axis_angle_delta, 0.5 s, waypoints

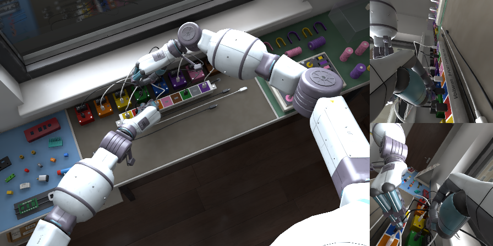R 773 62 144, 0 47 -88, 1 88 47, 0, tips 24 51 134, 28 67 136, 9 56 79. L 716 74 69, 76 -15 -64, -1 97 -25, 0, tips 16 -49 152, 24 -69 156, 9 -55 79. Base. Camera 148 151 1299, 34 -14 -93, -39 -92 0

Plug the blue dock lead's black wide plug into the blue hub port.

right position: 0.2 0.0 -0.1; rotation: 0.67 0.25 -0.70 0.2; gripper: 4.6; thumb: -0.2 -4.0 1.9; index: -0.6 3.7 1.9; middle: 0.0 -0.1 1.3
left position: 0.0 -0.1 0.2; rotation: 0.73 0.66 0.16 1.1; gripper: 0.9; thumb: 0.5 1.2 0.1; index: -0.1 -1.0 -0.1; middle: 0.0 0.0 1.3
base: 0.0 0.0 0.0
